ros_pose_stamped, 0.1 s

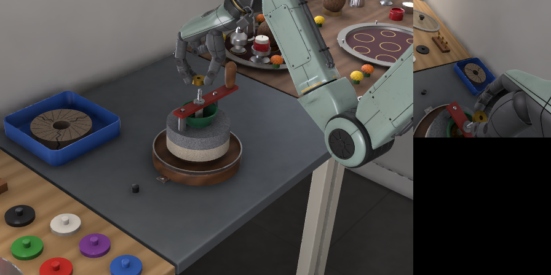R 248 -526 211, 0 1 -100, 64 -77 -1, 19, tips 20 38 149, 31 76 150, 7 76 150, -14 51 68. Base. Camera 871 519 854, -44 -71 -55, -86 50 4
pose: {position: {x: 0.2485, y: -0.5265, z: 0.2113}, orientation: {x: -0.941, y: -0.337, z: 0.001, w: 0.004}}
gripper: {position: 0.0193}
thumb: {thumb_x: 0.0198, thumb_y: 0.0376, thumb_z: 0.1488}
index: {index_x: 0.0306, index_y: 0.0757, index_z: 0.1497}
middle: {middle_x: 0.0075, middle_y: 0.0764, middle_z: 0.1502}
ring: {ring_x: -0.0135, ring_y: 0.0513, ring_z: 0.0677}
base: {forward: 0.0000, left: 0.0000, turn_left: 0.000}

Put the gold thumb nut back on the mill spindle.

pose: {position: {x: 0.2482, y: -0.5262, z: 0.2084}, orientation: {x: -0.942, y: -0.337, z: 0.001, w: 0.002}}
gripper: {position: 0.0043}
thumb: {thumb_x: 0.0201, thumb_y: 0.0556, thumb_z: 0.1436}
index: {index_x: 0.0292, index_y: 0.0679, index_z: 0.1475}
middle: {middle_x: 0.0074, middle_y: 0.0656, middle_z: 0.1461}
ring: {ring_x: -0.0135, ring_y: 0.0506, ring_z: 0.0677}
base: {forward: 0.0001, left: 0.0000, turn_left: 0.000}
